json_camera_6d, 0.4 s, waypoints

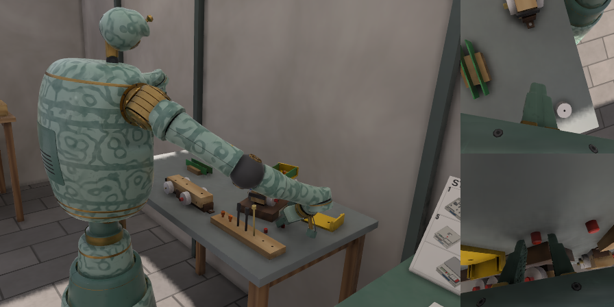R 185 238 1361, -41 48 78, -84 13 -52, 31. L -317 -123 1753, 2 100 -3, -99 1 -16, 0. Base. Camera 658, 4 -95 -31
{"right": {"position": [0.185, 0.238, 1.361], "rotation": [0.354, 0.869, -0.345, -0.841, 0.134, -0.525], "gripper": 0.031}, "left": {"position": [-0.317, -0.123, 1.753], "rotation": [0.163, -0.032, -0.986, -0.986, 0.014, -0.164], "gripper": 0.000}, "base": [0.000, 0.000, 0.000]}

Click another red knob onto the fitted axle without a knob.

{"right": {"position": [0.185, 0.241, 1.362], "rotation": [0.355, 0.868, -0.347, -0.841, 0.134, -0.525], "gripper": 0.000}, "left": {"position": [-0.317, -0.123, 1.753], "rotation": [0.163, -0.032, -0.986, -0.986, 0.014, -0.164], "gripper": 0.000}, "base": [0.000, 0.000, 0.000]}
